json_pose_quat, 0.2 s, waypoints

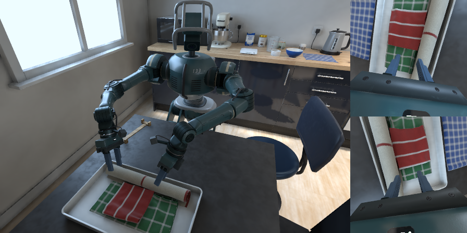R 670 -107 117, 33 30 -89, 94 1 34, 44. L 665 94 118, 33 -31 -89, -94 -1 -35, 44. Base. Camera 1099 323 705, -78 -31 -54, -37 93 0
{"right": {"position": [0.670, -0.107, 0.117], "rotation": [0.015, 0.667, 0.709, 0.229], "gripper": 0.044}, "left": {"position": [0.665, 0.094, 0.118], "rotation": [0.014, -0.670, 0.705, -0.233], "gripper": 0.044}, "base": [0.000, 0.000, 0.000]}

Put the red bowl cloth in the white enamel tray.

{"right": {"position": [0.671, -0.108, 0.117], "gripper": 0.060}, "left": {"position": [0.666, 0.095, 0.118], "rotation": [0.015, -0.670, 0.705, -0.232], "gripper": 0.060}}
